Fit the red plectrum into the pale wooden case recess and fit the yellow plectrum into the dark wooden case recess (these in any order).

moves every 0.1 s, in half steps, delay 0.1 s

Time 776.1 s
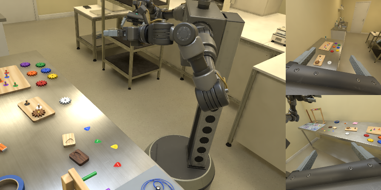C533 R492623623476534409403493523110e536629733 L480585490420525555560523577110e571616436

hold
R500504500 L500504500
R500514500e500514500 L500514500e500514500
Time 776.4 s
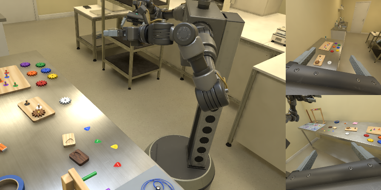C533 R492623623476534409403493523110e536629733 L480585490420525555560523577110e571616436

R500528500e500528500 L500526500e500528500
R500542500e500540500 L500540500e500540500
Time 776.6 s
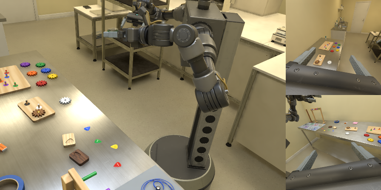C533 R492626623476534409403493523110e536632732 L480588490420525555560523577110e571619436

R500550500e504548501 L500550500e502550500
R500552500e504550501 L500552500e502552500
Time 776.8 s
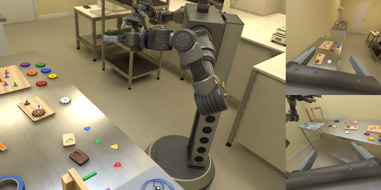C533 R492631623476534409403493523110e536637733 L480593490420525555560523577110e571624436

R500548500e502546500 L500548500e502548500
R500546500e500546500 L500546500e500546500
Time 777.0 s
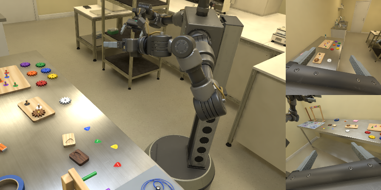C533 R492636623476534409403493523110e537642733 L480598490420525555560523577110e572629436

R500542500e500544500 L500544500e500544500
R500540500e500542500 L500542500e500542500
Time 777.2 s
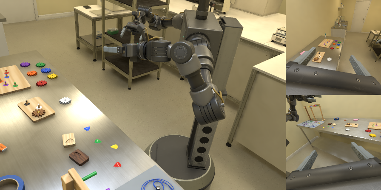C533 R492641623476534409403493523110e536647732 L480603490420525555560523577110e571634436

R500542500e500542500 L500542500e500542500
R502540500e500542500 L502540500e500540500
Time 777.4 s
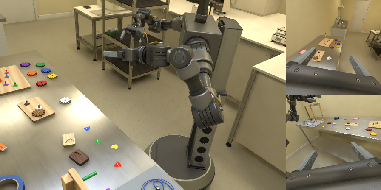C533 R492645623476534409403493523110e537651732 L480608490420525555560523577110e572638436

R500538500e500540500 L502536500e500538500
R500538500e500538500 L500536502e500536500
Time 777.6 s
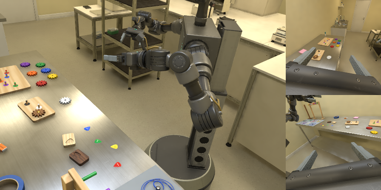C533 R492649623476534409403493523110e537655732 L480612490420525555560523577110e572642436

R500538500e500538500 L500538502e500538500
R500538502e500538502 L500538500e500538500
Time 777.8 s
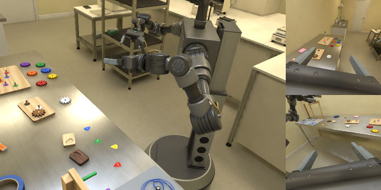C533 R492653623476534409403493523110e537659732 L480616490420525555560523577110e572646436

R500532502e496534501 L500532500e496534497
R500520500e494526501 L500520500e496524497
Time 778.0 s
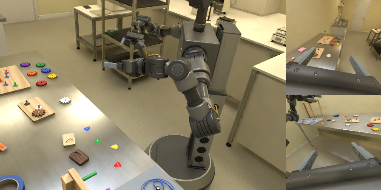C533 R492657623476534409403493523110e536663733 L480619490420525555560523577110e571650436

hold
R502500500
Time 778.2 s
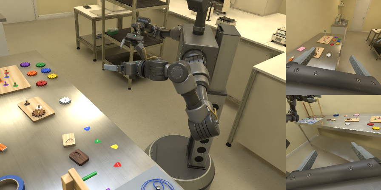C533 R491657623476534409403493523110e536664733 L480620490420525555560523577110e571651436

hold
hold
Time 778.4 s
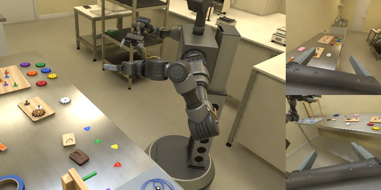C533 R492657623476534409403493523110e536664733 L480620490420525555560523577110e571651436

L500502500
L500502500500500500484
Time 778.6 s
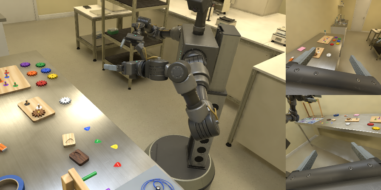C533 R492657623476534409403493523110e536664733 L480620490420525555560523577110e571651436

L501506492499492496500
L502510482497484492468
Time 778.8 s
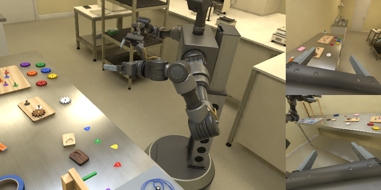C533 R492658623476534409403493523110e536664733 L480621489419525553558522578100e571651436

L505524466498474488500
L505538448498468486476
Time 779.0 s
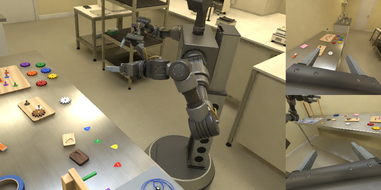C533 R492658623476534409403493523110e536664733 L480622486416529546553521582078e571650436

L507548436498466482500e524500499
L507552434498466482482e533492498
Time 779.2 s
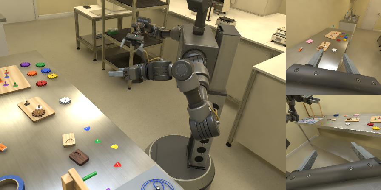C533 R492658623476534409403493523110e536664733 L481627479413535535543518588062e573651436

L509556437498464482500e534490499
L509558437498464482494e528488500
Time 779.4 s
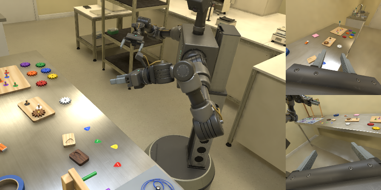C533 R492658623476534409403493523110e536664733 L481633473412540524533516593046e577650436

L506560438501464480500e531486498
L506562438503466480500e524484499
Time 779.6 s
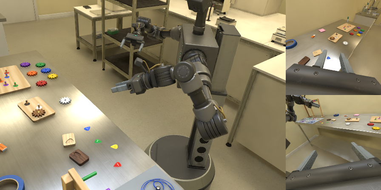C533 R492658623476534409403493523110e536664733 L482639466412546513522514596041e580649436

L506562442502466482500e514490500
L508564443504464482500e504494501
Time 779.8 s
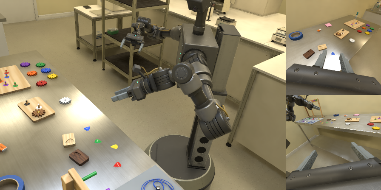C533 R492658623476534409403493523110e536664733 L482646460415552504511512599041e582648436

L507568446506464483500e502494500
L507570448506466483500
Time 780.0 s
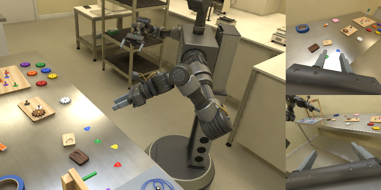C533 R492658623476534409403493523110e536664733 L483653454418557494499509600041e582647436

L507572452506468483500
L506574456508468483500
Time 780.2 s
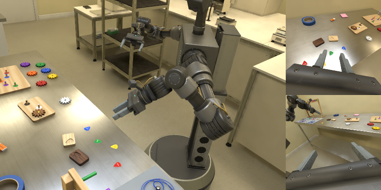C533 R492658623476534409403493523110e536664733 L484660449423562486489507599041e582647436

L505578460508466483500
L505576466508466485500
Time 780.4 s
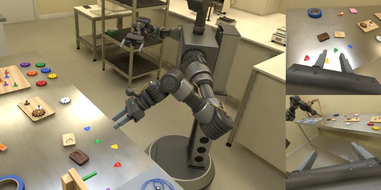C533 R492658623476534409403493523110e536664733 L484668445429567480477505597041e581646435

L504572474510466485500
L502566484512468487500
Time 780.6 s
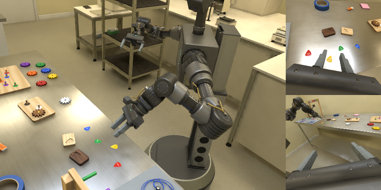C533 R492658623476534409403493523110e536664733 L484676442436572474465503594041e579645435

L501550492512472489500
L501534494509478491500e472468498
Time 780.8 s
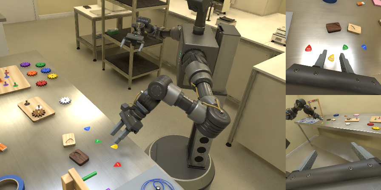C533 R492658623476534409403493523110e536664733 L484682441442576470456501590041e576643435

R500500500 L500514498505486495500
L502506500503494496500
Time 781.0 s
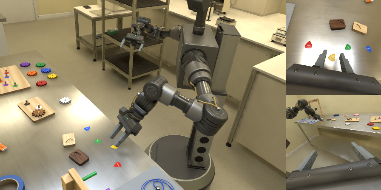C533 R492658623476534409403493523110e536664733 L484684441445578469451500587041e574640435

hold
hold
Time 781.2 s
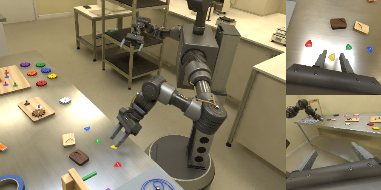C533 R492658623476534409403493523110e536664733 L485684441446578469450500587041e574639435

hold
L500500502500500500492
L500504502
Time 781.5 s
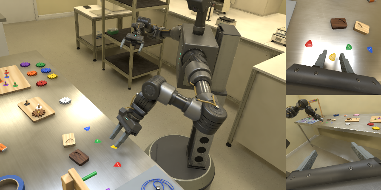C533 R492658623476534409403493523110e536664733 L485684441446578469450500587041e574639435

L500510500
L502512498500498500500
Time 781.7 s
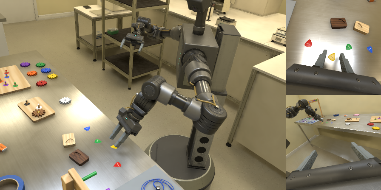C533 R492658623476534409403493523110e536664733 L485685441446578469450500587033e574639435

L502512500
L502510502e502510500
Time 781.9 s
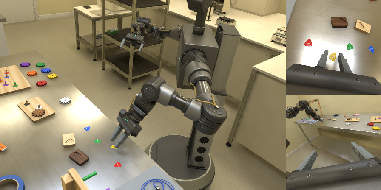C533 R492658623476534409403493523110e536664733 L485686441446578468449500586033e574640435

L502512502500498500500e502512498
L500512500e502510498
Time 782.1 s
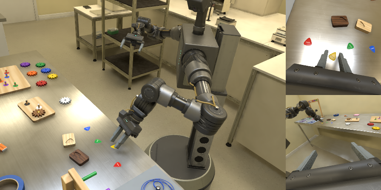C533 R492658623476534409403493523110e536664733 L485687441446578468449500586033e574641435

L500512500e500510500
L500510500
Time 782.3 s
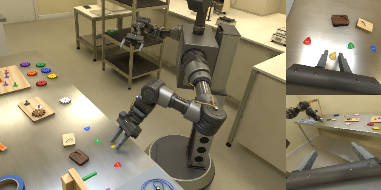C533 R492658623476534409403493523110e536664733 L485689441446578468449500586033e574642435

L500506500
L500504500
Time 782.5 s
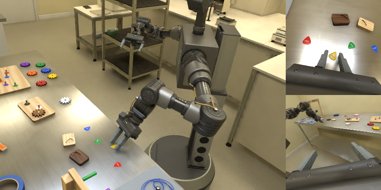C533 R492658623476534409403493523110e536664733 L485690441446578468449500586033e574642435

L502504500
L502506500
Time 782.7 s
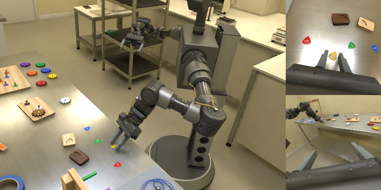C533 R492658623476534409403493523110e536664733 L485690441446578468449500586033e574642435

L500500500
hold
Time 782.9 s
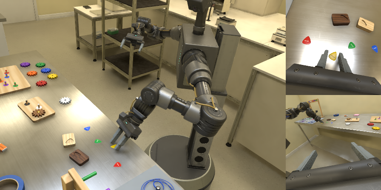C533 R492658623476534409403493523110e536664733 L485690441446578468449500586033e574642435

hold
hold
